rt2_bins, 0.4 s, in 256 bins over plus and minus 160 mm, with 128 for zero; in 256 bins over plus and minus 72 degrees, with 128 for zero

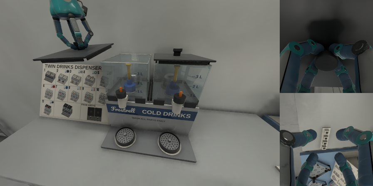R 369 -171 1017, 28 -8 -96, 91 -31 29, 42, tips 0 -28 123, 28 0 123, 0 28 123, -28 0 123. L 362 410 1101, 7 -2 -100, 92 -38 7, 17, tips 0 15 119, 14 0 119, 0 -16 120, -16 0 120. Base. Head 30 30. Camera 154 46 1122, 75 44 -50, 51 -86 0

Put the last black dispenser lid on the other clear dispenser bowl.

0 128 128 128 128 128 128 169 128 128 128 128 128 128 128 128 128 128 128 128 178 76 141 128 127 127 251 128 128 128 128 128 128 128 128 128 128 128 128 128 128 128 128 128
